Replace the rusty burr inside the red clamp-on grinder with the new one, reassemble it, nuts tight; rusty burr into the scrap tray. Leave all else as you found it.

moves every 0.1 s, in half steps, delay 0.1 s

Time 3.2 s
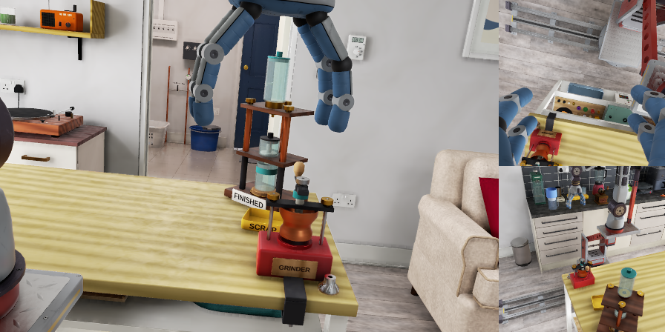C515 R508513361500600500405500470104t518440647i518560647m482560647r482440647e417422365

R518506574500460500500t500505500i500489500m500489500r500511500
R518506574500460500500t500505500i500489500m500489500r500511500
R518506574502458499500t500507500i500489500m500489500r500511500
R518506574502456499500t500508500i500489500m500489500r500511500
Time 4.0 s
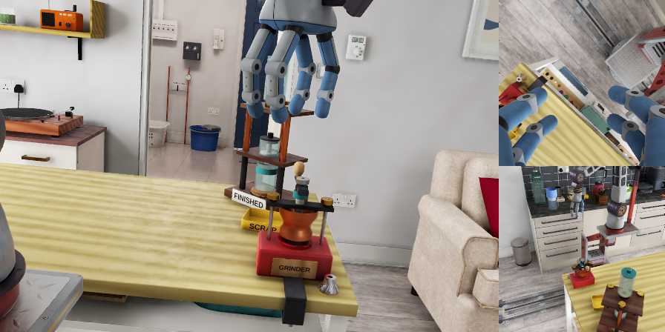C515 R515516390500600500437500422065t518455647i518536647m482536647r482464647e427422367

R518506574500452500500t500509500i500494500m500494500r500506500
R518506574500452500500t500510500i500495500m500495500r500505500
R518504574502450499500t500510500
R518506574502450499500t500504499i500494498m500494498r500506498
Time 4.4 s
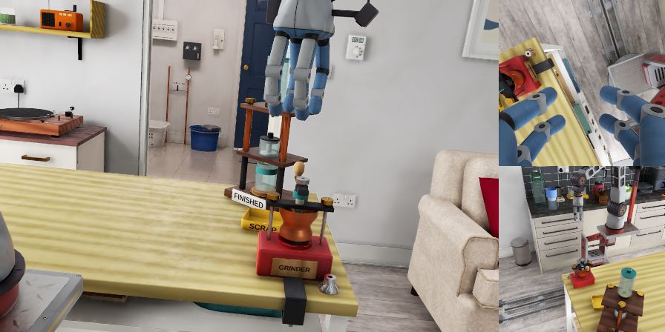C515 R520517408500600500472500404043t518468647i518527647m482527647r482473647e437424373

R516506575500450500500t500514496i500478493m500478493r500522493
R518506574500452500500t500503500i500499500m500499500r500501500
R518506574500452500500t500506499i500495499m500495499r500505499
R518506574502450499500t500497502i500511503m500511503r500489503
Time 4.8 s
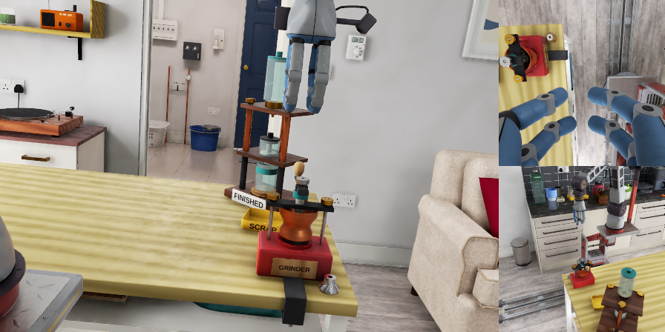C515 R524518423500600499507499400027t518476646i518518645m482518645r482482645e444426380

R518506574502450499500
R518504574500452500500
R518506574500454500500
R518510574500454500500
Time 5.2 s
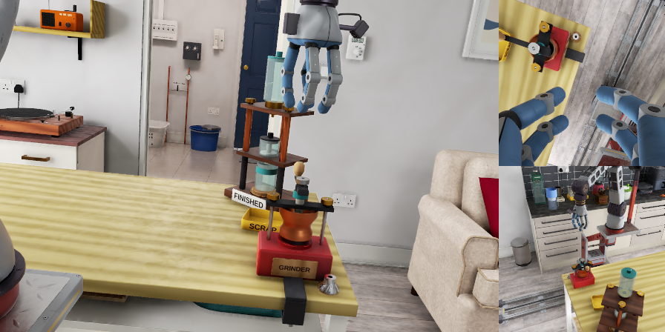C515 R527519439500600499541500409034t518474647i518525646m482525646r482475646e452430388

R518514572500454500500
R517524570500456500500
R515534567502458499500
R515546558502458499500
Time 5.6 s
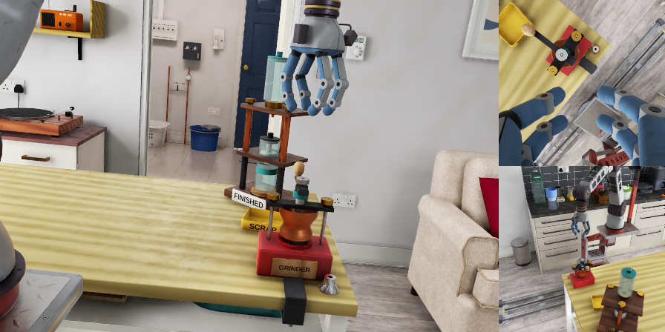C515 R531524453500600499568500426035t518474647i518525646m482525646r482475646e459435397

R512554551500460500500
R510562539500462500500
R508568529502464499500
R504564516502466499500
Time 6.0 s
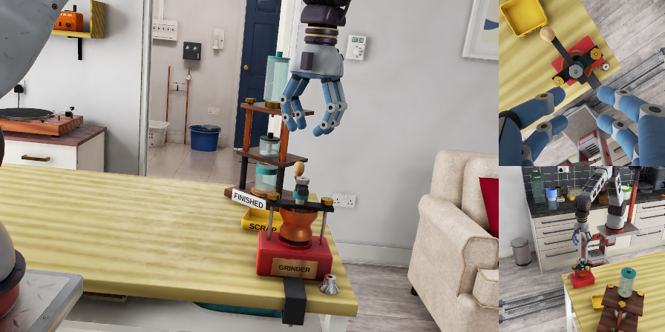C515 R533537462500600500585500448035t518474647i518525646m482525646r482475646e465441405

R503556508500466500500
R501540504500470500500
R501526502500474500500
R500512500500484500500
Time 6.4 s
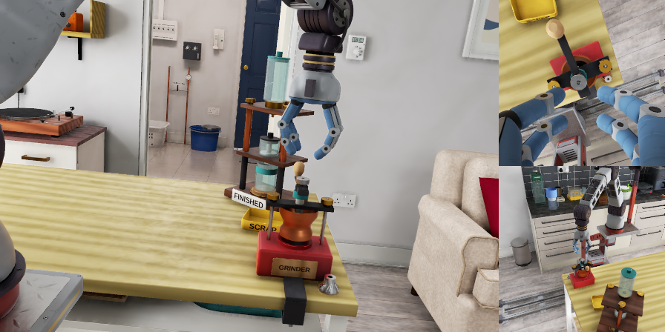C515 R533546463500600500595500468035t518474647i518525646m482525646r482475646e467443407

R500506500
hold
hold
R494514496
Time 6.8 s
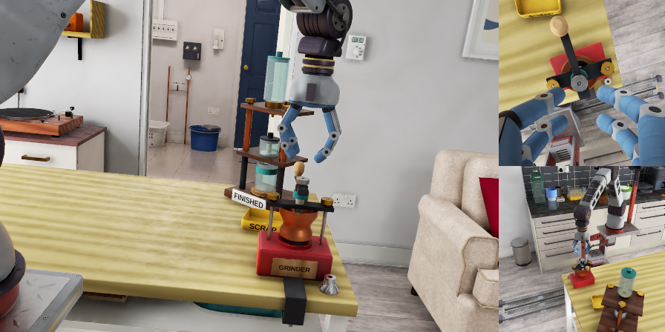C515 R533546463500600500596500471035t518474647i518525646m482525646r482475646e467444408

R491532493
R492548495
R497552497
R499546498
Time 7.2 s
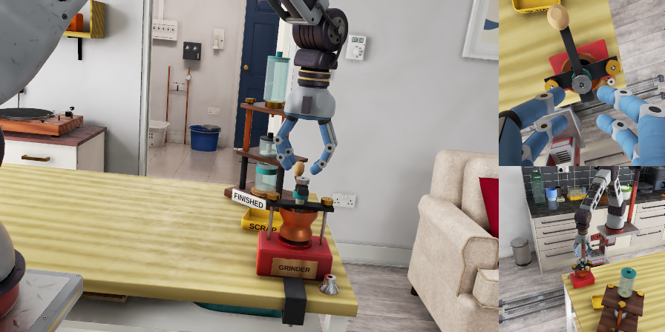C515 R532555462500600500596500471035t518474647i518525646m482525646r482475646e469445409

R499534498t500502500i500499500m500499500r500501500
R500524500t500506500i500495500m500495500r500505500
R501516502t500509500i500492500m500492500r500508500
Rt500511500i500489500m500489500r500511500
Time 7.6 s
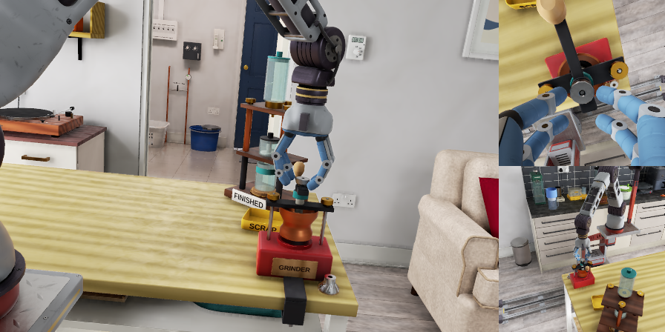C515 R532560462500600500596500470029t518478647i518523646m482523646r482477646e470446410

Rt500503500i500497500m500497500r500503500
Rt500508496i500488495m500489496r500511496
Rt500517492i500475489m500480490r500520490
Rt500522488i500468483m500473485r500527485
